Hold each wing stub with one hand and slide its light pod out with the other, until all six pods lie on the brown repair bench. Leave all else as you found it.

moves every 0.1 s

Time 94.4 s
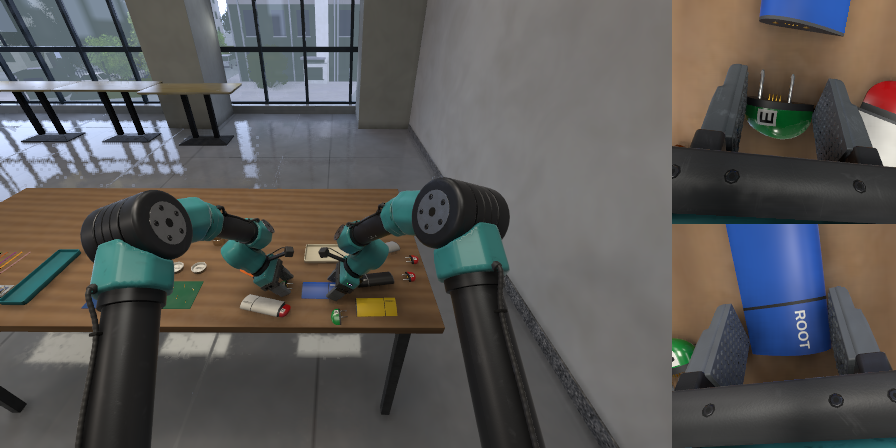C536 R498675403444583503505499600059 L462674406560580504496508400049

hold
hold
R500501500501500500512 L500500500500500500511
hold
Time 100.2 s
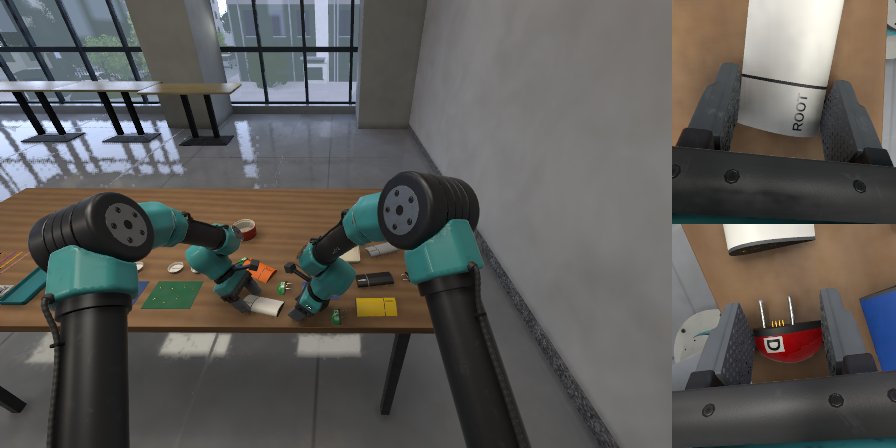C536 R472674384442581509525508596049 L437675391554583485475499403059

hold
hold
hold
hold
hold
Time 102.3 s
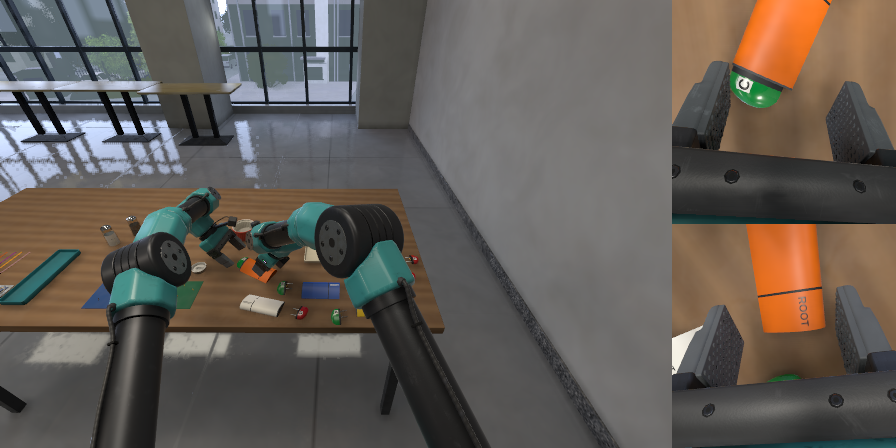C536 R443664421451582529549498587068 L418663429561579491476507403071

hold
hold
hold
R499506501500500500506
R498512502500501500500
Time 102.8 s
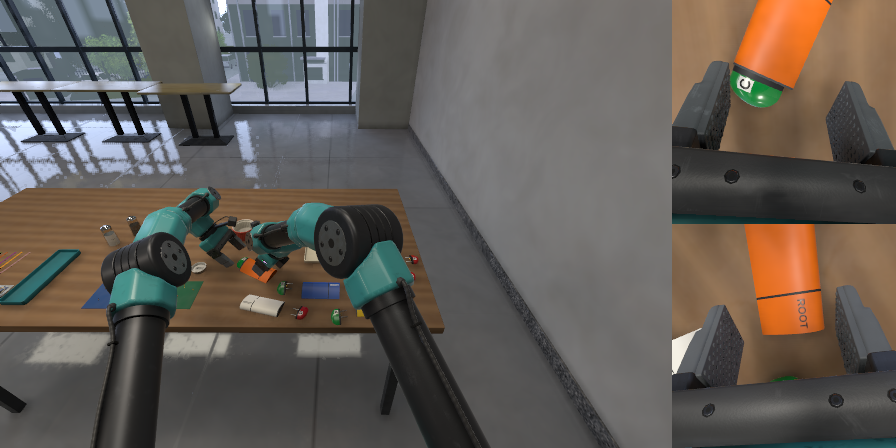C536 R443665421451582529549498587068 L418663429561579491476508403071

R498518502
R498520502
R498519502
R499513501
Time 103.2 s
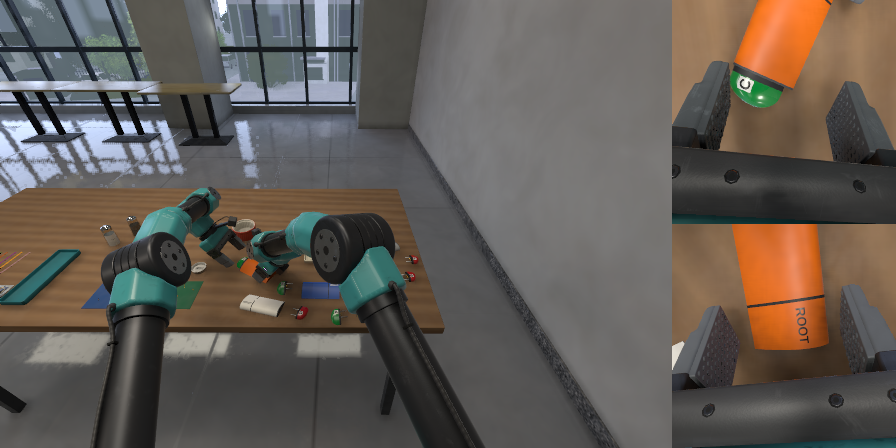C536 R442673422451582529549498587074 L418663429561579491476508403071

R500508500
R500505500
hold
hold
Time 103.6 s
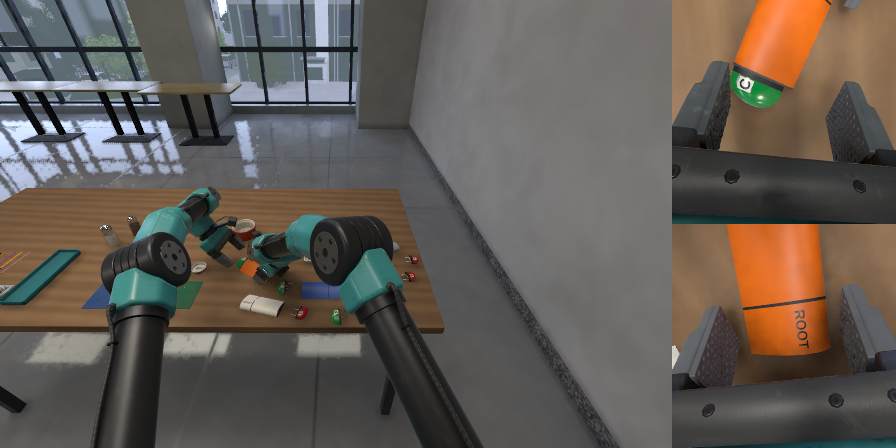C536 R442675422451582529549498587074 L418663429561579491476508403071

R500502500500501500475
hold
hold
R500502502
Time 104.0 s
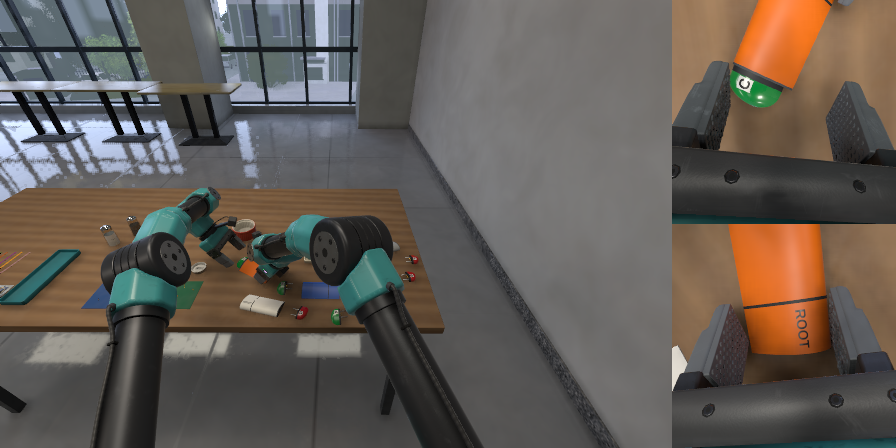C536 R442675422451582529550499587060 L418663429561579491476508403071

hold
hold
R500502500501498500500
R500502501501496500500
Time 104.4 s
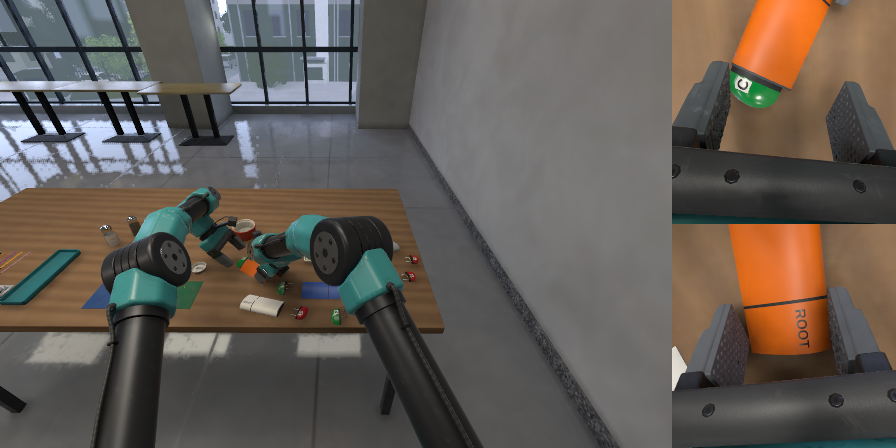C536 R442675422451582529549499587059 L418663429561579491476508403071

R501501501500494499500
R501501502500491499500
R501500502501488500500
R502500502501487500500
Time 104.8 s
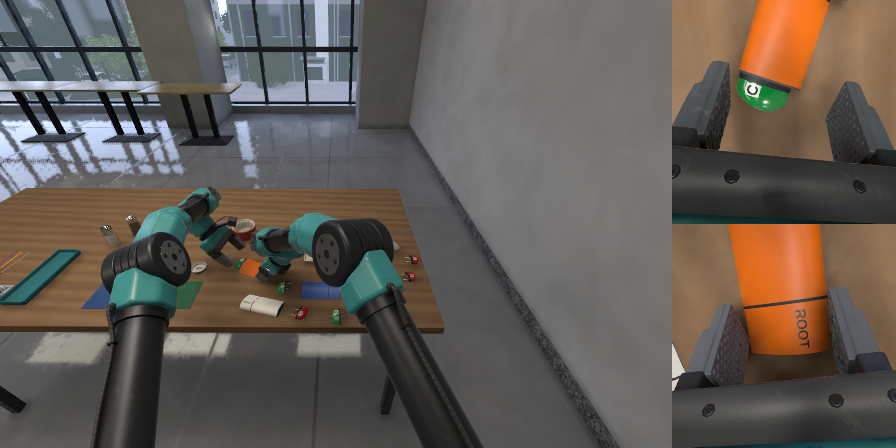C536 R442675422448582523538498593059 L418663429561579491476508403071

R502500502500489500500
R501500502500493500500
R500500501500496500500
R500500500500498500500
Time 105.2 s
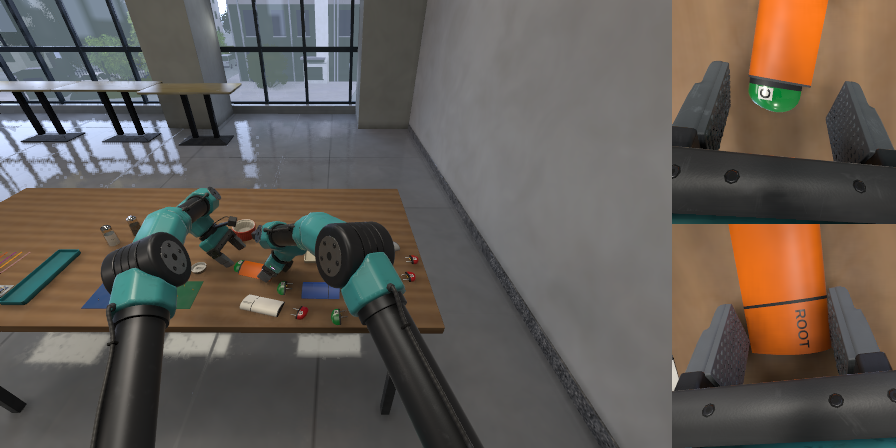C536 R443675423445582516526498597059 L418663429561579491476508403071

hold
hold
L503505500500501500493
L506511501
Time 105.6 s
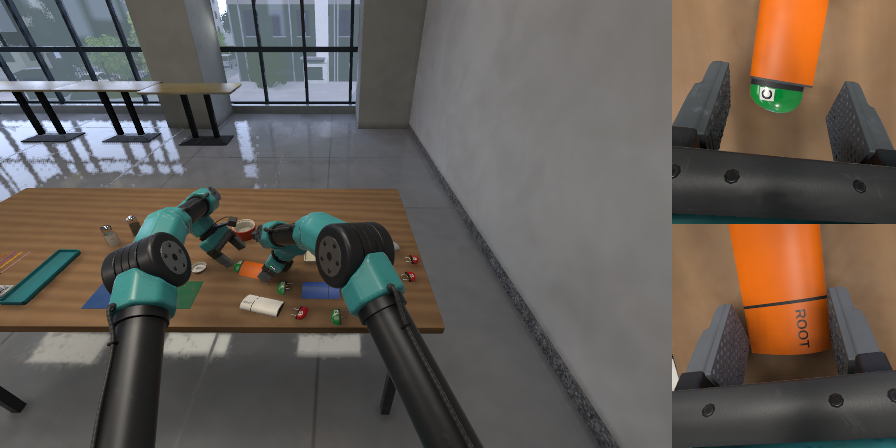C536 R443675423445582516526498597059 L418664429561579491475508403068

L507517500500501500500
L507519500500501500500
L505518500500501500500
L502514500
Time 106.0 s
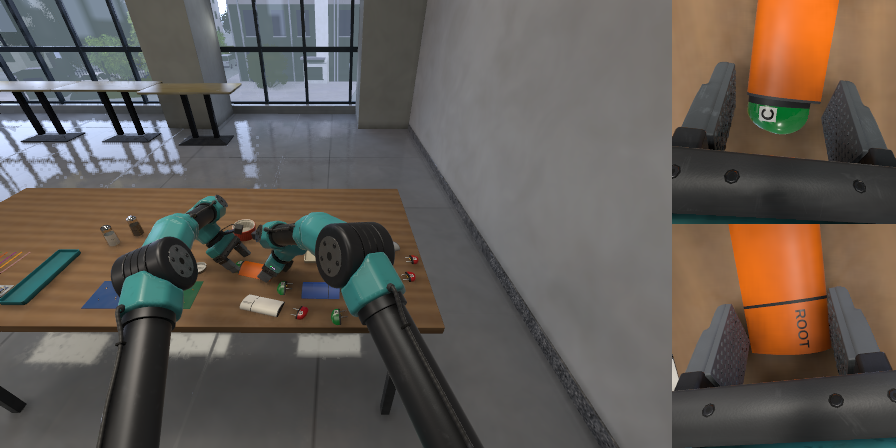C536 R443675423445582516526499597059 L421672429561579490474508404064

L500509500
L500505500
hold
hold
L500501500500500500475
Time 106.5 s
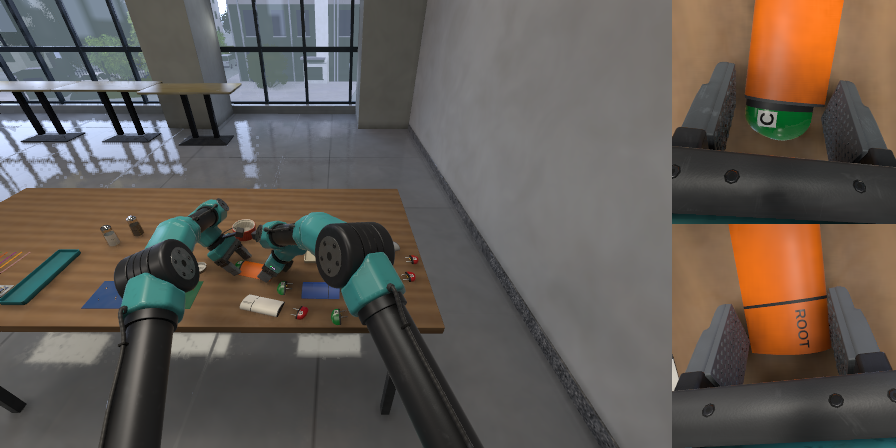C536 R443675423445582516526499597059 L421674429561579490474507404064

hold
hold
hold
hold
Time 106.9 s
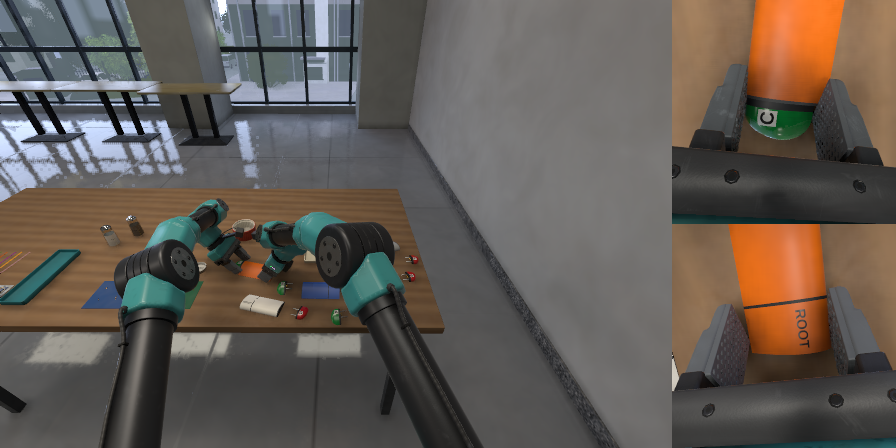C536 R443675423445582516526499597059 L421674429561579490474508404049

hold
L499501500
R500501501 L496501501
L492501502
L488501502
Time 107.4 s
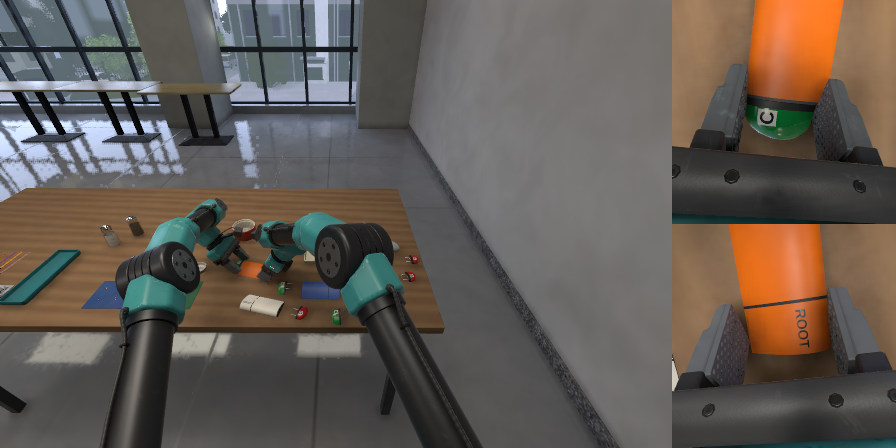C536 R442675423444582516526499597059 L420674429562578489474508404049

L485501503
L482500504
L482499503
L482496499
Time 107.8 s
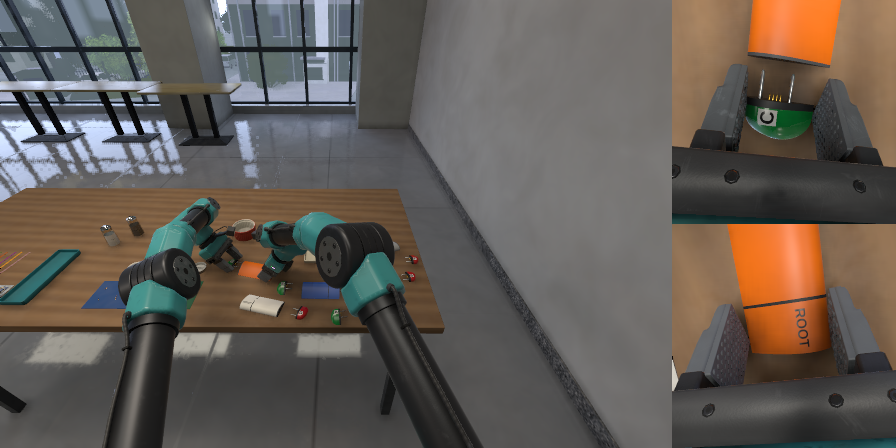C536 R443675423445582516526499597059 L413674430561579490474507404049

L483497496
L485501496
R500501499500502500500 L490504496
R499501499500505500500
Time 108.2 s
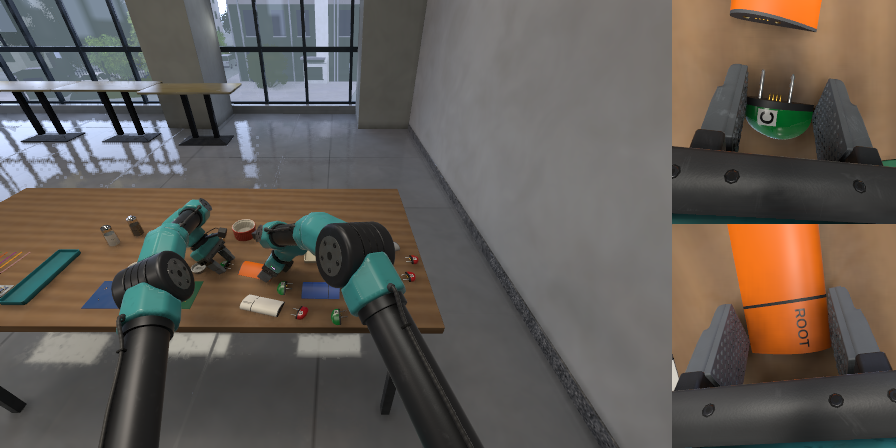C536 R443675423445582517528499596059 L407674429561579490474508404049

R498501498500510499500 L499500500
R498501498500514499500
R498501497501515500500
R498500498501512500500
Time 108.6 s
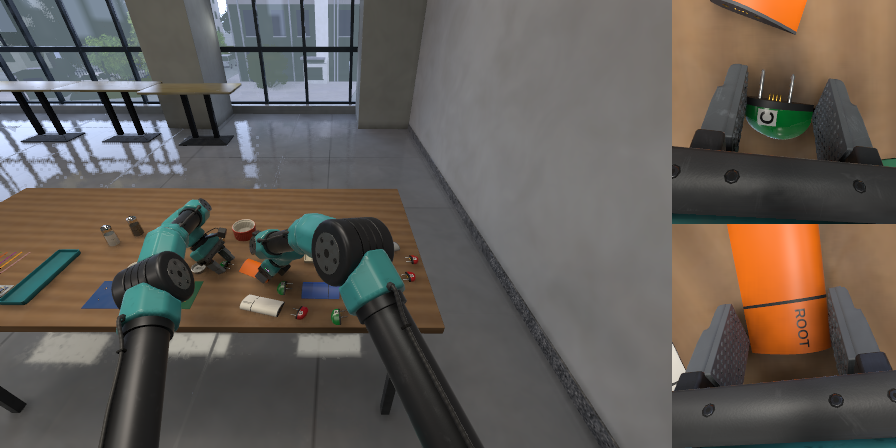C536 R442675422450582527546499589059 L407674429561579490474508404049

R499500498500507500500
R499500499500503500500
hold
hold
hold
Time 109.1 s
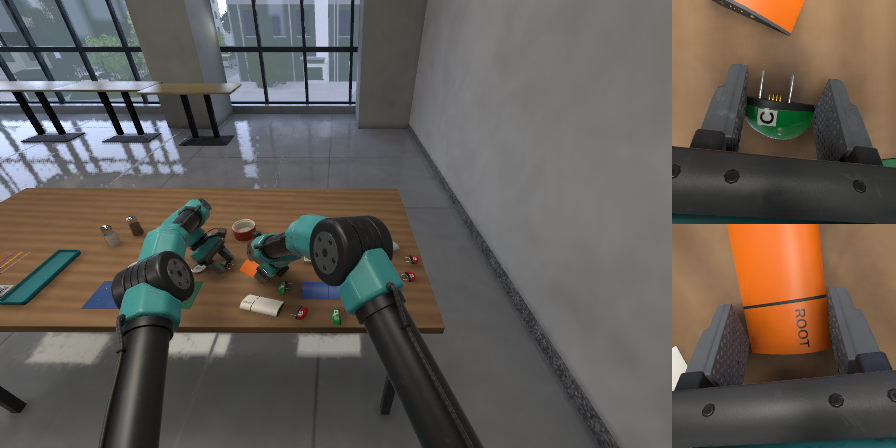C536 R442675422451582529550499587059 L407674429561579490474508404049

R500500501501500500525 L500500500500500500525
hold
hold
hold
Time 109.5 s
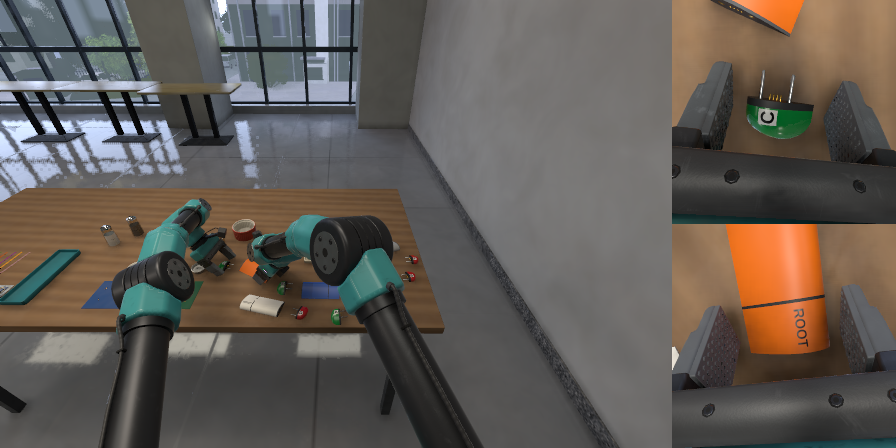C536 R442675422451582530550498587078 L407674429561579490474508404072

hold
hold
R500497500 L500497500
R500491500 L500491500
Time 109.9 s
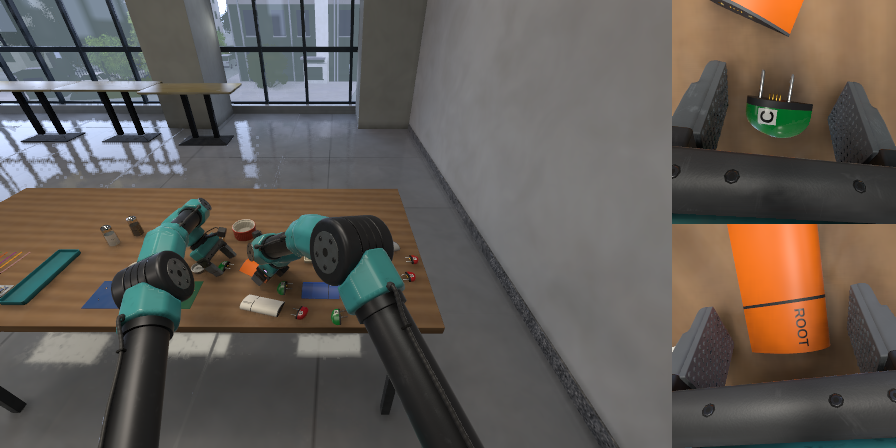C536 R442674422451582530550498587084 L407673429561579490474508404074

R500481500 L500480500
R500471499 L500470500
R507466497 L497466497
R519468493 L493469493
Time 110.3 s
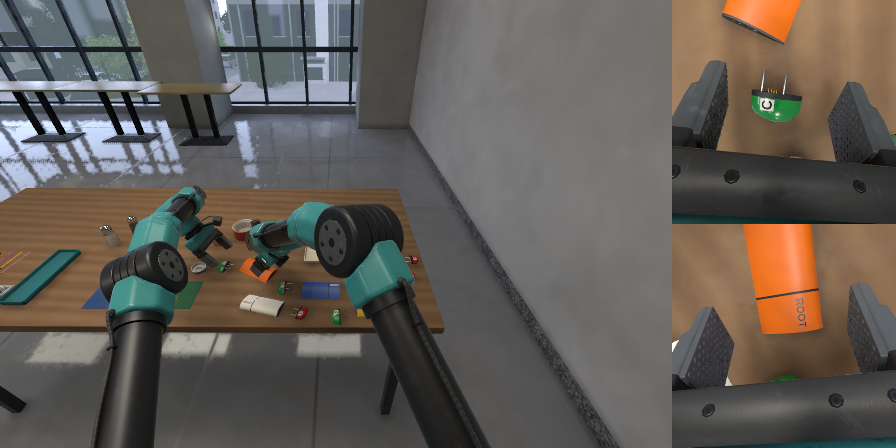C536 R444662421451582530550498587084 L406661428561579490474508404074

R530474488 L488473490
R540477483 L484477487
R545480481 L481479485
R547480480 L480480484
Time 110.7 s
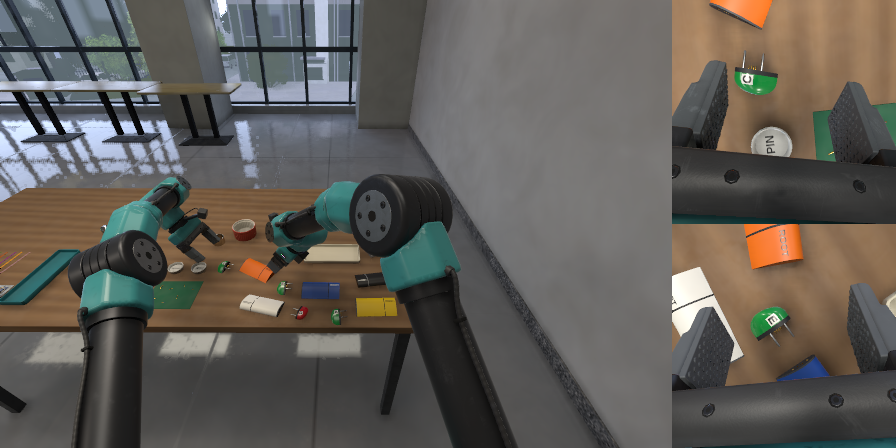C536 R462652413451582530550498587084 L399650422561579490474508404074

R547481480 L481480485
R546481481 L482481485
R541483484 L484483486
R528488488 L488488490
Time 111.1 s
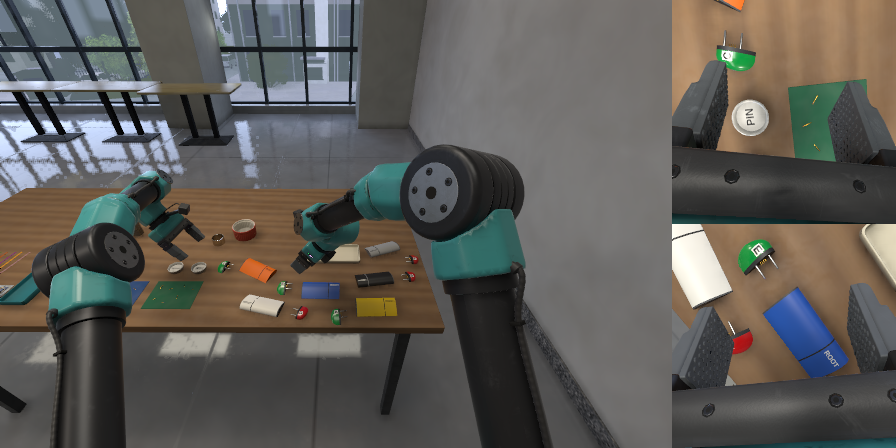C536 R480644405451582530550498587084 L392643416561579490474508404074

R516494493 L493493495
R507498497
hold
L500500500
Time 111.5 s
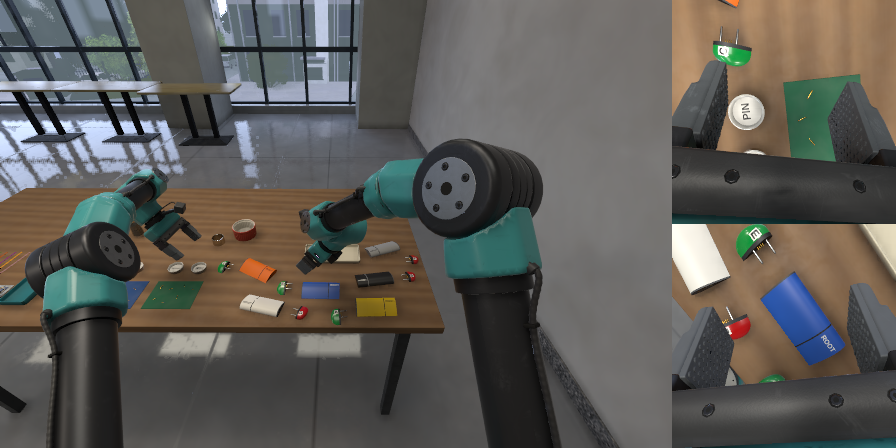C536 R483643404451582530550498587084 L390642415561579490474508404074

hold
hold
hold
hold
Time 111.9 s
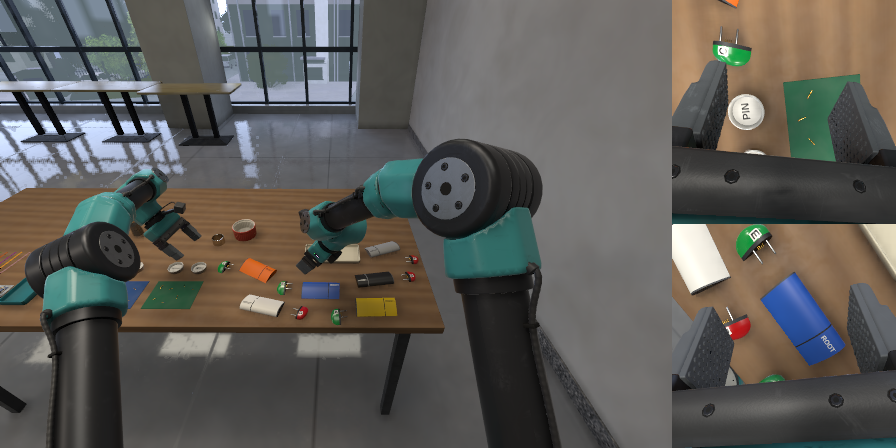C536 R483643404451582530550498587084 L390642415561579490474508404074

hold
hold
hold
hold
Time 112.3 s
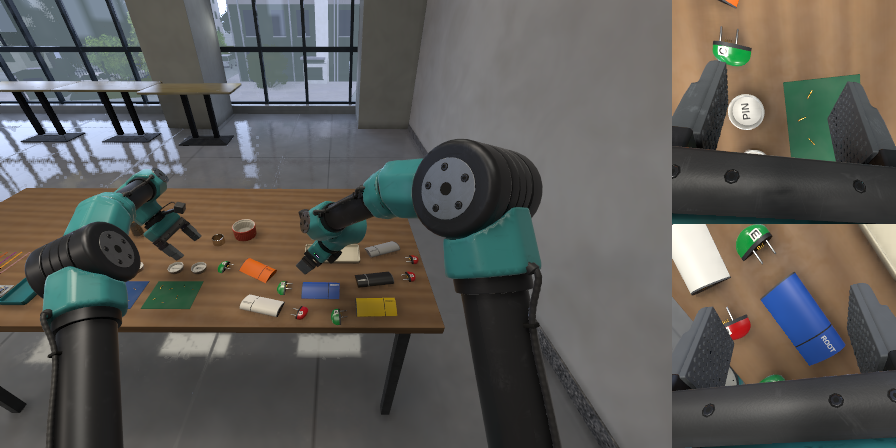C536 R483643404451582530550498587084 L390642415561579490474508404074

done
